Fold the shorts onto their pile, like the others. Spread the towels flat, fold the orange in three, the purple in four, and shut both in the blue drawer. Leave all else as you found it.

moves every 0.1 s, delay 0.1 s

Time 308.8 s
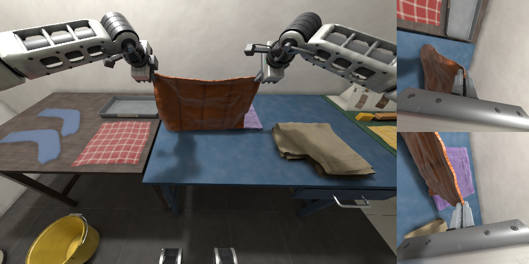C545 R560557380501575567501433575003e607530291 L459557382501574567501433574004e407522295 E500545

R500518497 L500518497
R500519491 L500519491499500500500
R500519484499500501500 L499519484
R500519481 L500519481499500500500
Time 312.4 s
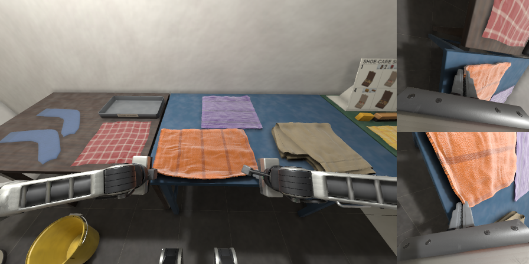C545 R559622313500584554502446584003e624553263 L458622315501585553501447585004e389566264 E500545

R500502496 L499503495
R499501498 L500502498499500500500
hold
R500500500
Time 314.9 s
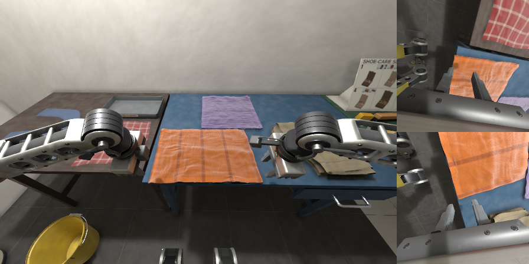C545 R559597309500598517502483598045e624539269 L458596310500599517502483599046e392555276 E500545

R500484510494500500500e494494511 L501484510494500500500
R500488508496500500500 L501488508496500501500
R500492506497500500500 L500492506498500500500
R500496503
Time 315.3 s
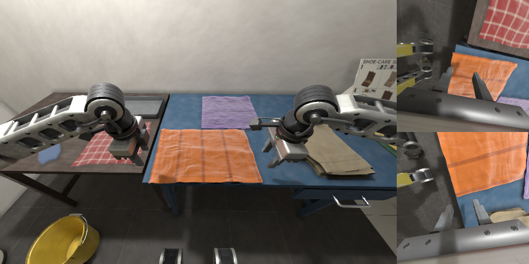C545 R559591312500600510502490600045e622538273 L458590314500600509502491600046e394553280 E500545

L500499501
hold
hold
B501500501
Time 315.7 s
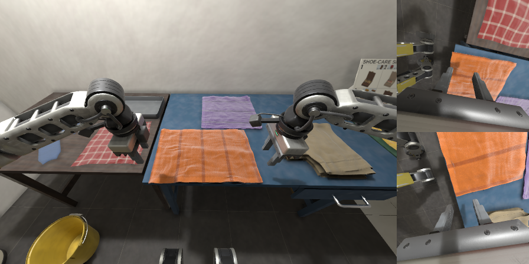C545 R559590313500600509502491600045e622538273 L458590314501600509502491600046e394553280 E500545

B509500506
B524500515
B539501525
L499502503 B549501531
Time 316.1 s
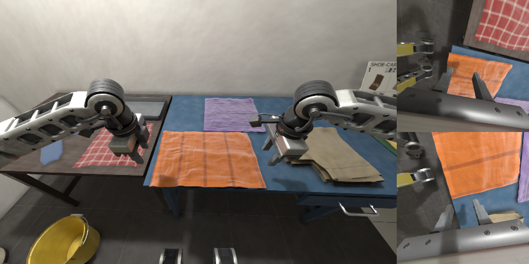C545 R559590313500600509502491600045e622538273 L458590314500600509502491600046e394553281 E500545

R499501502 B550501531
B543501527
B529501519
R501499498 B512501508
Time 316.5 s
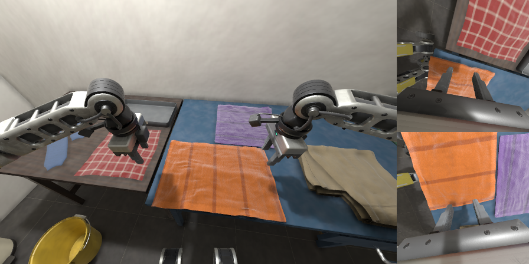C545 R559590313500600508502492600045e622538270 L458590314501600509502491600046e394553279 E500545

hold
hold
hold
hold
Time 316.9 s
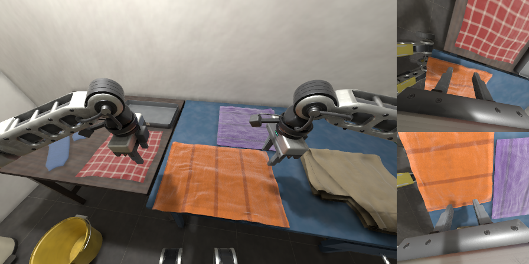C545 R559590313500600509502491600045e622538273 L458590314501600509502491600046e394553280 E500545

hold
hold
R499500499500497500500 L505500502500503500500
R497500497500494500500 L512500503500506501500
R496500494499491499500 L520500505500510501500
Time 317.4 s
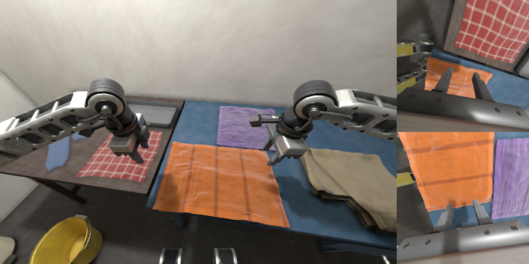C545 R559590313500600509499491600045e622538273 L459590315501600509505491599046e396553282 E500545

R495500493499488499500 L525500507501514501500
R493501492499485499500 L530501508501517501500
R492501491499484499500 L533501509501518501500e526495522
R492501490499483499500 L534501509501518502500e526489523
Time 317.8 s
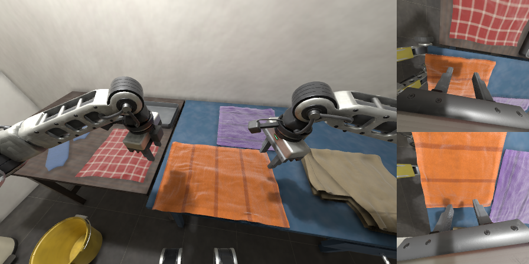C545 R556590309500600507480493598045e621538274 L471590318501600509526491596046e406553291 E500545

R492501491499483499500 L534500509501518502500e528491521
R493501491499484499500 L533501508501518501500
R493501492499485499500 L532501509501518501500
R493502491499485499500 L531502509501517501500
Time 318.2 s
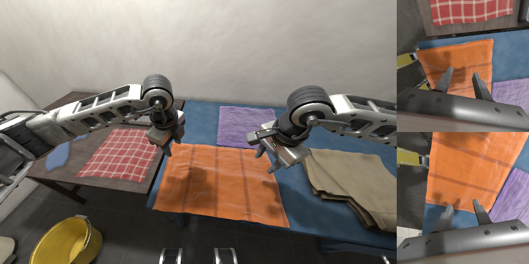C545 R553591306500600506456495590045e620538276 L485591322501599510551491585046e418551299 E500545

R493503491499485499500 L530502509501516501500
R494503492499486499500 L529502507501516502500
R494502492499486499500 L528502507501516502500
R494502492499486500500 L528503507501515501500
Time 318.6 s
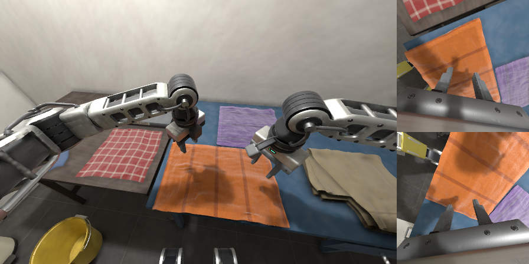C545 R550592302500600505440496580045e619539277 L497591325501599511569491572046e427550302 E500545

R493503493499487500500 L527503507501514501500
R494504493499487500500 L526503507501514501500
R495504493499488499500 L525503507501514501500
R494503493500488499500 L524503507501513501500
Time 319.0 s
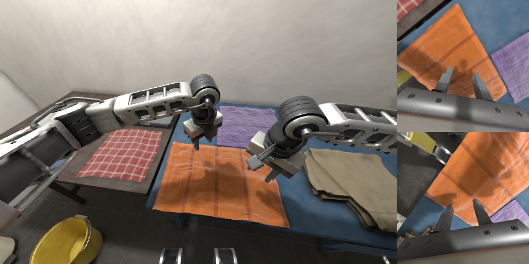C545 R548593299500600503423498564045e617540279 L510593328501599512585493553046e441548306 E500545

R494503494500488500500 L523503506501513501500
R495504494499489500500 L523504506500512501500
R496505494499490500500 L522504506500512501500
R496505494499490500500 L521505506501511501500
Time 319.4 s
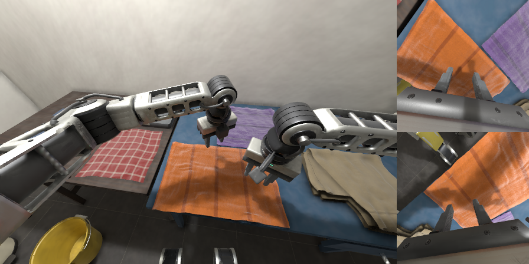C545 R545594296500600503415499552045e616541280 L519594331502599512592494538046e448547306 E500545

R495504494499490500500 L520505505501510501500
R495504495500491500500 L518505505501510501500
R496505496500492500500e498499503 L518504505501510501500
R496506496500492500500 L517505504501509501500
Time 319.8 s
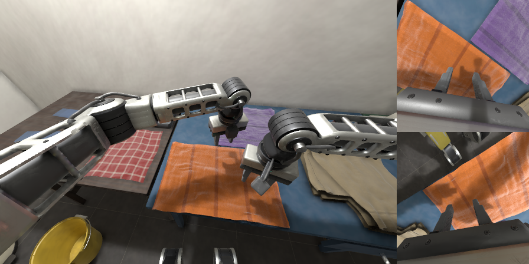C545 R543597294500600502407499537045e615542282 L528597334502599513598496521046e459546305 E500545

R496506496499492500500 L516506504501509501500
R497506495499493500500 L514506504500508501500
R497506496500493500500 L514506504500507501500
R497506496500493500500 L513506503501507501500
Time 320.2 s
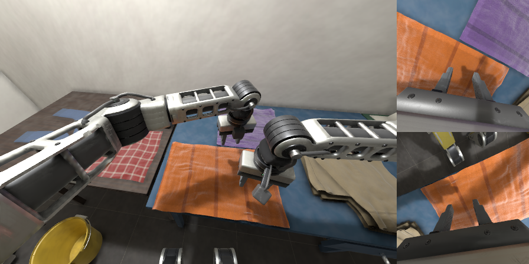C545 R542599292500600501404500527045e613543283 L535599335501599513600498508046e467546304 E500545

R497506497499494500500 L512506503501507500500
R498507497500495500500 L510507503500506500500
R498507497500496500500 L510507503500505501500
R498507497500496500500 L509507502501505501500
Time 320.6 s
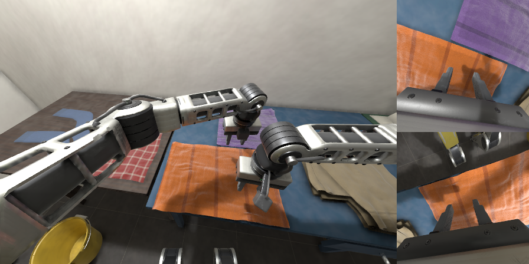C545 R541602291500600501402500519045e613544283 L539602337502599513600498499046e471546303 E500545

R498507498500496500500 L508507502501504500500
R498508499500497500500 L506508502500503500500
R499508499499497500500 L506508501500503500500
R500508499 L505508501500503500500
